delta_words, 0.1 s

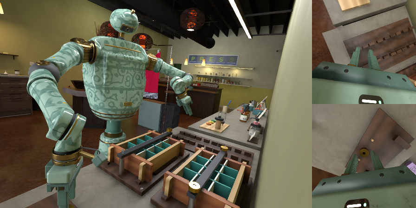R -202 354 373, 0 100 0, 15 0 -99, 39. L 237 226 1015, 49 85 18, 35 0 -94, 24. Base. Camera 1245, 2 18 98, 100 -10 0

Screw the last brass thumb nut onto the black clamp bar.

R down 19 tipaway 0 L right 0 B500500500
